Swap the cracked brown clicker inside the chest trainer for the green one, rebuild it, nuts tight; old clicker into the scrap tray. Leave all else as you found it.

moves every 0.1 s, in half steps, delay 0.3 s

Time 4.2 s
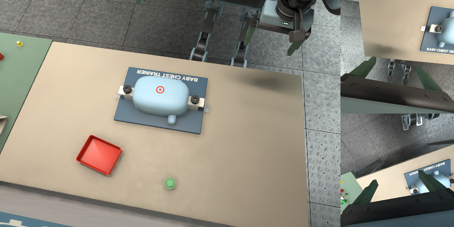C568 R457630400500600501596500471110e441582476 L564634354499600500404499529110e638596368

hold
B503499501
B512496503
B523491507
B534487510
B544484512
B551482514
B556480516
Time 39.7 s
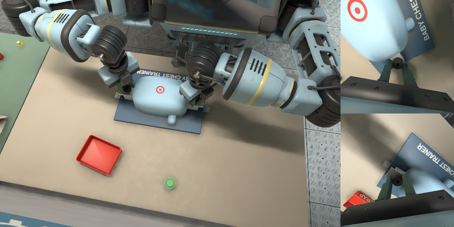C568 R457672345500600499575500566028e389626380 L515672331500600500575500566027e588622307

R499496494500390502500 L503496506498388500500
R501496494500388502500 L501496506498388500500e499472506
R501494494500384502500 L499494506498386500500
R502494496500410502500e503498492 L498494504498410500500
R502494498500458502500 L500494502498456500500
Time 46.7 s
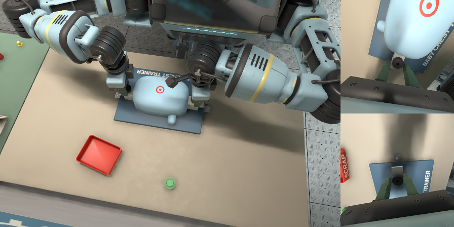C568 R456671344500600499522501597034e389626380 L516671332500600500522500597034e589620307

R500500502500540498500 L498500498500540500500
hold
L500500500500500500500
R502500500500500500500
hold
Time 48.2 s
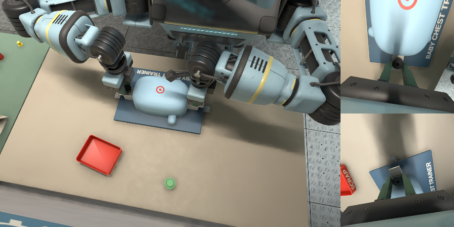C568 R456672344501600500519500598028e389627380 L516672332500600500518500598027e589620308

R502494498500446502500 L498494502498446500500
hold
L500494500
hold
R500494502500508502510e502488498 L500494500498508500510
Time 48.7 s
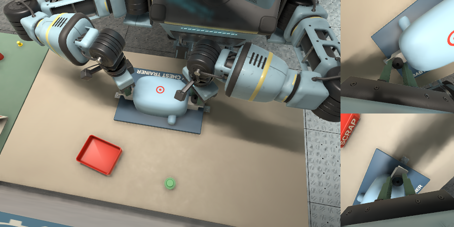C568 R456672343501600500444500583028e389629379 L516672333500600501444499583027e589616308

R500494502500528502506 L502494500498528500507
R500498504500554502500 L502498498500554498500e498500500
R498504504500584500500 L502504496500584498500
R498502504500604498500 L501504494500604500500
R501502506500610498500e499492506 L499502494500610500500e502520496
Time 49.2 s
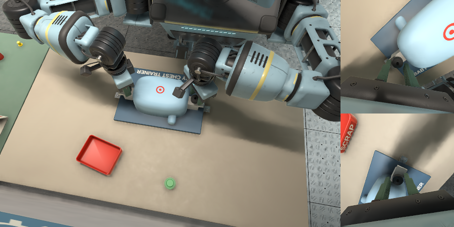C568 R457671343500600500463500593034e389627379 L516671333500600500463500593034e589616308

R501502506500612500500 L499502494500612500500
R501502506500612500500 L498502496500612500500
R503502506500602498500 L498504496500602498500
R502500502500564498500 L498502496500564498500
R502500500500522500500 L498500500500522500500
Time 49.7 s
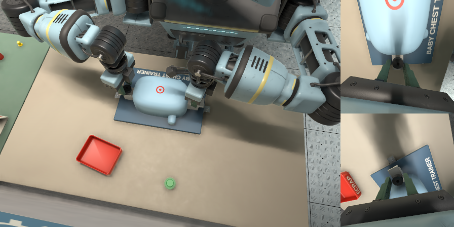C568 R457672345500600500561500580034e389626380 L516671332499600500560500580034e589622307

hold
R500500500500500500500
R498500500500496500485e500494504 L500500500500496500484
R498500500500478500500e500494504 L500498500500478500500
R500498498500456500500 L502498502500454500500e502486502
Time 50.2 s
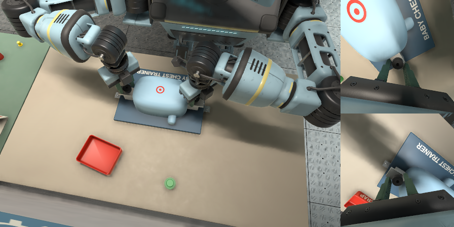C568 R457672345500600500581500559034e389626380 L515672331500600500581500559034e588623307

R498498496500426500500 L502498502500426500500
R498498496500400502500 L502496504500402500500
R498500496500392502500 L503496506500392500500e506476503
R499498494500390502500 L501494506498388500500
R499498494500388502500e501502492 L501494506498386500500
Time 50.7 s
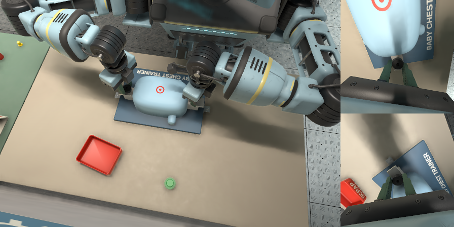C568 R456671344500600500538500592028e389626380 L516672332500600500538500592028e588621307

R501498494500386502500 L499494506498388500500
R502498496500422502500 L498494504498424500500
R500498498500470502500 L500494502498470500500
hold
hold
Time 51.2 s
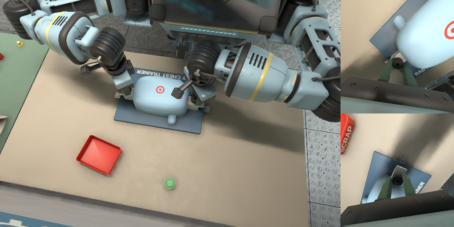C568 R457671343501600500446501584028e389628379 L516672333500600501446499584028e589615308

R498498500500522502510 L502494500498522500510
R498498502500550502506 L502494498498548500506
R498498504500580502500e500490504 L502496496498580500500e502510498
R499502506500604500500 L501502494500604500500
R501502506500612498500 L499502494500612498500e502516496
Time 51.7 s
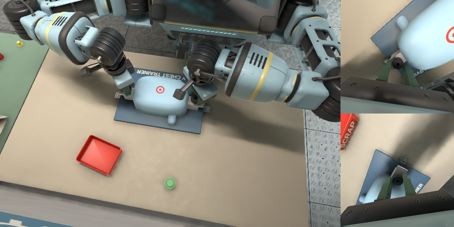C568 R456671343500600500459501591034e389628379 L516671333500600500459500591034e589616308

R501502506500612498500 L497504494500612498500
R503502506500612500500e502490500 L498502496500612500500
R502502504500610500500 L498502496502610500500
R502500502500574500500 L500502496500574500500
R502502502500528498500 L498502498500528500500
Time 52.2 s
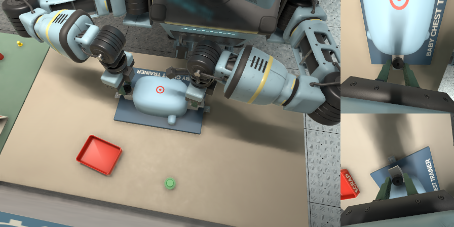C568 R457671345500600500557500582034e389626380 L516671332500600500557500582034e589621307

hold
R500500500500500500500
hold
R500500500500498500485 L500498500500498500485
R498500498500482500500 L500498502500482500500
R498500498500460500500 L500498502498460500500
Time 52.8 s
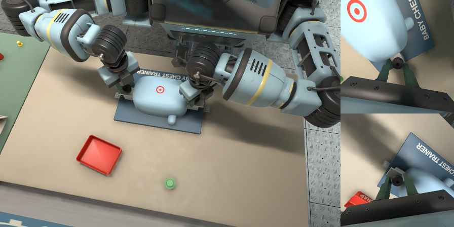C568 R457672345500600499581500559034e389626380 L515672331500600500581500559034e588623307

R498498498500430500500e500500500 L502498504500432500500e502484500
R498498496500404502500 L502498504500404500500
R498496496500392502500 L501496506498390500500e504474504
R499496494500390502500 L501496506498390500500
R499494494500388502500e503500492 L499494506498388500500
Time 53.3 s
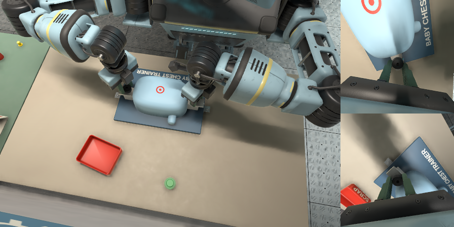C568 R456672344500600499551500586028e389626380 L516672332500600500551500586028e589621307

R501494494500386504500 L499494506498386500500
R502494496500414504500 L498494504498414500500
R502494498500462502500 L498494502498462500500
R500494500
hold
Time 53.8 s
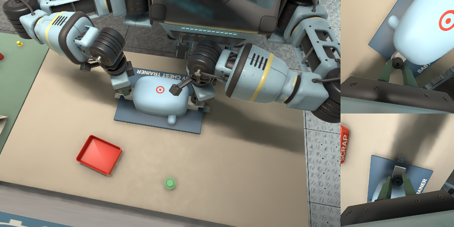C568 R456672343501600500452501588028e389628379 L516672333500600501452499588028e589616308

R500494500500500502510 L500494500498500500510
R500494500500514502506 L500494500498514500506
R498494502500534502500 L502496498498536498500
R498502504500562500500e498492504 L502502496500564498500e500508498
R498504504500592498500 L501502494500590500500
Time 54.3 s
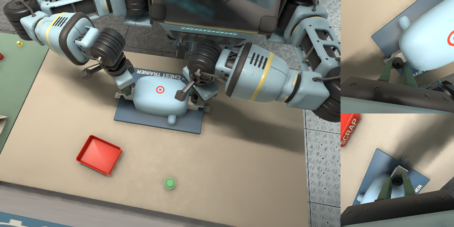C568 R456671343500600499446501584037e389628379 L516671333499600501445499584036e589615308

R501502506500608498500 L500502496500606500500
R501502506500610500500e500492504 L500504496500610500500e498518496
R501502506500610500500 L497502494500610500500
R503502506500612498500 L497502494500612500500
R504502504500594498500 L498502496500594498500
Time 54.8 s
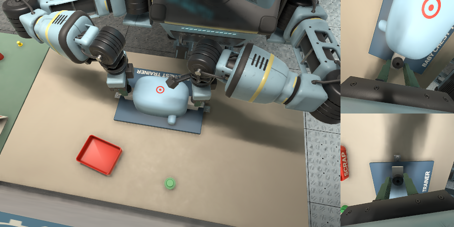C568 R456671344500600499509500600034e389627380 L516671332500600500508500600034e589619308

R502500502500552500500 L498502498500552498500
L500500500
hold
hold
R498500498500478500485e500494504 L500500500500478500485e502488502
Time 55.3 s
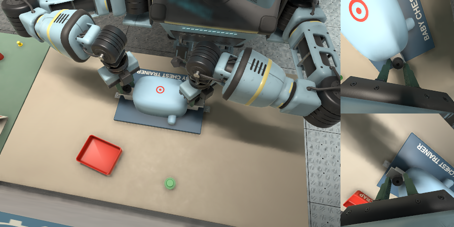C568 R457672345500600500581500559034e389626380 L515672331500600500581500559034e588624307

R498500498500452500500 L502500502500452502500
R498498496500424500500 L502498502500424502500
R498498496502402502500 L502498504498400500500
R497496494500390502500e500502498 L503496506498390500500e504478504
R499498494500388500500 L501496506500390502500
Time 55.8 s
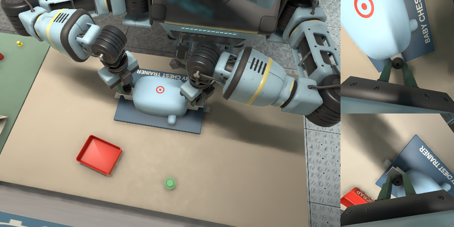C568 R457672345500600499564500577028e389626380 L516671332500600500564500577028e588622307

R502498496500386500500 L499498506500386502500e501474506
R502498496500388502500 L499498506500386500500
R502498496500422502500 L500498504500422500500
L500500500500470500500
hold
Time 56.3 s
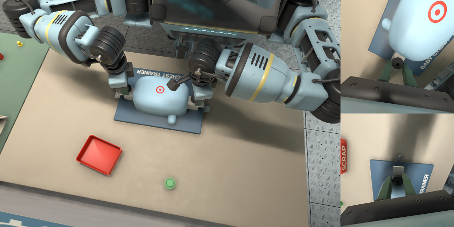C568 R456671343500600500466501594028e389628379 L516671333500600500465500594028e589615308

R500500500500500500500
hold
R500498500 L500498500
R498486498500504500500 L500486498500504500500
R497472494500508500500e502482500 L499472492500508500500e498494502
R495476486500518500500 L500476482500518500500e508492501
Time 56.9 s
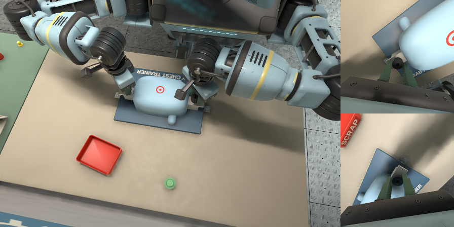C568 R457671343500600500444500583028e389628378 L516671333500600500444500583028e589615309

R492490477500528500500 L500490474500530500500
R492498473500534500500 L497498468500534500500
R492500473500536500500 L497500466500534500500
R492500473500536500500 L499500466500536500500
R492500475500536500500 L499500468500536500500
